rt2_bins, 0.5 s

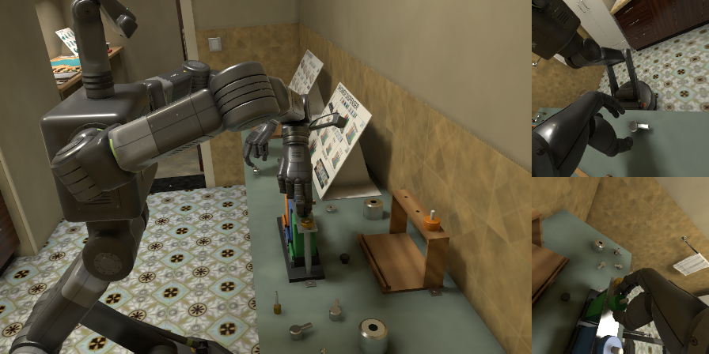R 442 -121 984, 0 -1 -100, -17 -99 1, 23, tips 10 27 124, 24 64 125, 6 67 126, -10 43 56, -22 42 51. L 361 410 878, 0 0 -100, 82 57 0, 46, tips 15 -17 124, 24 -77 126, 6 -77 125, -10 -40 66, -21 -39 60. Base. Camera 315 -964 1470, 5 90 -43, 99 -8 -7

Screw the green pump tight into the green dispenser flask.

0 128 128 128 128 128 128 181 116 98 140 130 144 133 128 146 135 128 128 128 128 128 128 128 128 128 128 128 128 132 128 128 128 128 128 128 128 128 128 128 128 128 128 128 128 128 128 128
